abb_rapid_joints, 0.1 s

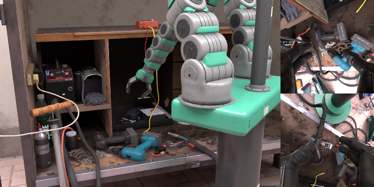R joints 28 12 11 32 -19 13 -110, 359 -345 737, -22 30 -93, 4 95 30, 50, tips 0 -34 146, 12 33 147, -12 33 147. L joints -18 15 -31 25 48 4 63, 607 -119 721, 51 3 -86, -70 -56 -44, 65, tips 0 42 146, 12 -40 147, -12 -40 147. Camera -379 1138 1164, 58 -77 -27, -80 -60 -2
T_ROB_R: MoveAbsJ [27.7,11.9,10.8,31.9,-18.9,12.6,-109.8], vmax, fine, tool0;
T_ROB_R: g_MoveTo 49.7;
T_ROB_R: Set_thumb [0.0,-34.2,145.6];
T_ROB_R: Set_index [11.5,32.6,146.6];
T_ROB_R: Set_middle [-11.5,32.6,146.6];
T_ROB_L: MoveAbsJ [-18.3,14.7,-31.3,24.7,47.5,4.3,62.6], vmax, fine, tool0;
T_ROB_L: g_MoveTo 65.1;
T_ROB_L: Set_thumb [0.0,42.0,145.7];
T_ROB_L: Set_index [11.5,-40.2,146.9];
T_ROB_L: Set_middle [-11.5,-40.2,146.9];

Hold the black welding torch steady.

T_ROB_R: MoveAbsJ [31.0,13.2,11.2,32.7,-20.3,10.4,-111.3], vmax, fine, tool0;
T_ROB_R: g_MoveTo 50.3;
T_ROB_R: Set_thumb [0.0,-34.5,145.6];
T_ROB_R: Set_index [11.5,32.8,146.6];
T_ROB_R: Set_middle [-11.5,32.8,146.6];
T_ROB_L: MoveAbsJ [-18.6,15.5,-29.1,23.4,42.4,7.2,69.9], vmax, fine, tool0;
T_ROB_L: g_MoveTo 65.4;
T_ROB_L: Set_thumb [0.0,41.5,145.8];
T_ROB_L: Set_index [11.5,-40.5,146.9];
T_ROB_L: Set_middle [-11.5,-40.5,146.9];
